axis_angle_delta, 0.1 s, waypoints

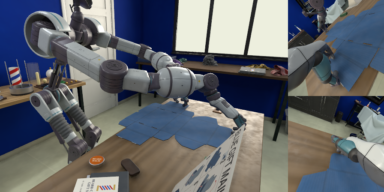R 1008 -125 8, 1 17 -99, 86 -51 -8, 0, tips 83 118 98, 34 101 129, 7 106 137. L 759 139 6, 5 -5 -100, -70 71 -7, 32, tips 18 -22 135, 23 -95 140, 9 -55 93. Base. Camera 853 -1024 461, -27 90 -33, 96 29 1

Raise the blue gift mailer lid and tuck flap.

right position: 0.0 0.1 -0.6; rotation: 0.43 0.87 0.26 0.7; thumb: 0.0 0.1 0.0; middle: 0.0 -0.2 0.0
left position: 0.0 0.1 -2.3; rotation: 0.68 0.73 -0.07 2.3; gripper: 4.4; thumb: -0.2 0.4 0.1; index: -0.2 -1.5 0.5; middle: 0.0 0.0 0.0
base: 0.0 0.0 0.0
